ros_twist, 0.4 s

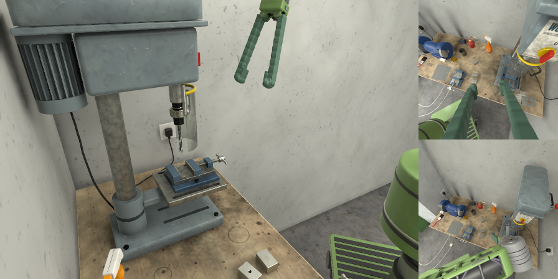R 154 -640 535, 38 -17 -91, -35 -94 3, 71. Camera 919 -515 712, -85 -30 -44, -32 95 -2

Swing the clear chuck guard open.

twist: {linear: {x: -0.109, y: -0.201, z: -0.072}, angular: {x: -0.14, y: -0.35, z: -0.31}}
gripper: {position: 0.050}
